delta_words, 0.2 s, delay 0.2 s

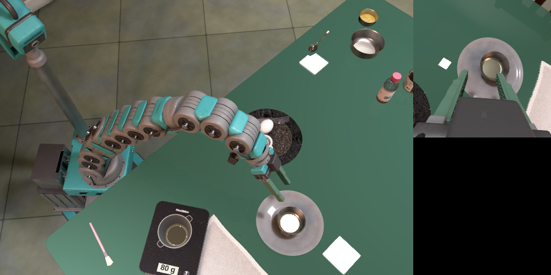R 175 1071 390, 50 79 -35, -39 -15 -91, 48. Camera 1945, -3 89 46, 100 4 0

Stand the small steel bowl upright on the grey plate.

R left 12 up 17 away 9 tipaway 0
